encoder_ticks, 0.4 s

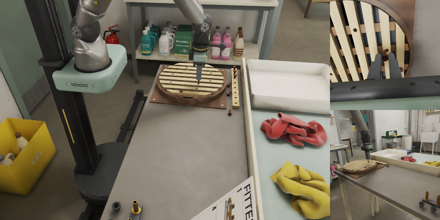R joints 16 33 22 114 -21 36 20, 503 18 107, 0 0 -100, 0 -100 0, 13. Torso joints 550. Base. Camera 545 -972 703, -15 77 -62, 98 17 -2
2229,2425,2302,3350,1810,2459,2276,13,550,0,0,2048

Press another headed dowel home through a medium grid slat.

2231,2428,2296,3364,1805,2444,2276,0,550,0,0,2048
